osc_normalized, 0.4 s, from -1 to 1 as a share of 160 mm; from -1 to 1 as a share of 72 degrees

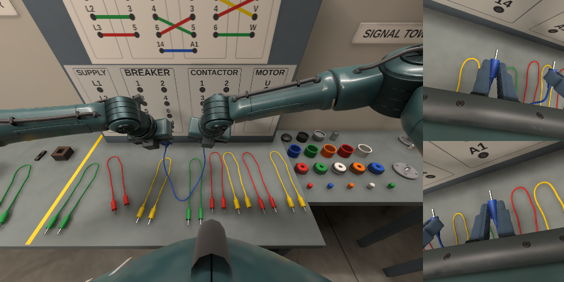R 514 23 106, 50 18 -85, 0 -98 -20, 12. L 508 146 108, 50 -18 -85, -1 -98 20, 12. Base. Head 0 44. Camera 112 0 491, 72 0 -69, 0 -100 0

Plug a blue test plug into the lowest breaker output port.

[0.147, 0.005, -0.119, 0.000, 0.000, 0.000, 0.99, 0.153, -0.013, -0.118, 0.000, 0.000, 0.000, 1.00, 0.000, 0.000, 0.000, 0.000, 0.000]
